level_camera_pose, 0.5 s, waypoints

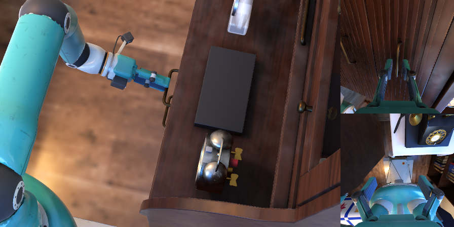R 50 753 -132, 0 100 0, -22 0 -98, 96. L -3 1146 484, 93 31 -21, 30 -95 -7, 24. Camera 1717, 2 94 33, 100 -2 0
R513688217500600500478500402096 L499787371593531479530405493024

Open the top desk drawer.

L503788370593531479531405493024
